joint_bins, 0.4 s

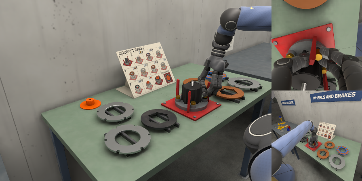R joints 51 137 -47 124 -71 40 -35, 274 -702 76, 19 17 -97, -66 75 0, 10, tips 0 -16 176, 15 17 178, -15 16 178. Torso joints 304. Base. Camera 243 291 513, 34 -85 -41, -94 -35 -4

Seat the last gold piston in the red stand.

127 127 127 127 128 128 128 0 128 128 128 128 128 128 128 128 128 128 128 128 128
